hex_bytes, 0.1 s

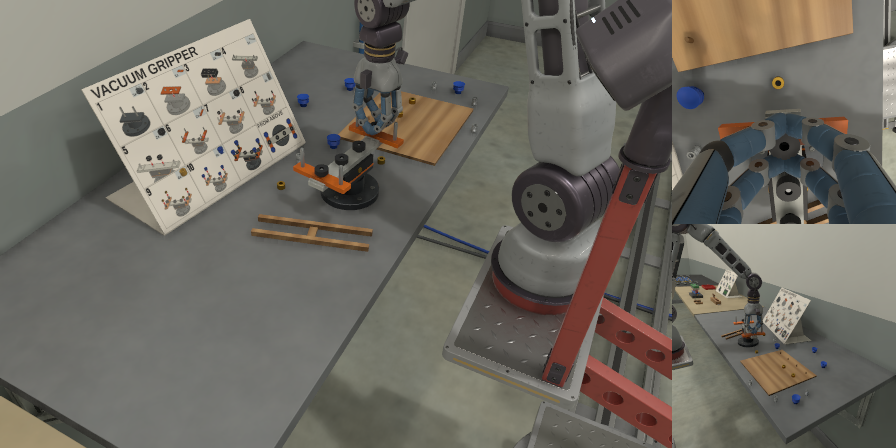R 85 630 1061, 0 100 0, 79 -1 -62, 0, tips 20 -2 145, 18 4 146, -18 3 145, -18 -3 146. Base. Camera 750, 0 65 76, 100 0 0

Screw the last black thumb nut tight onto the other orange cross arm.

8008017AB7FC7FB6F8FFF8007A781980086682780086C82680079A826800800800
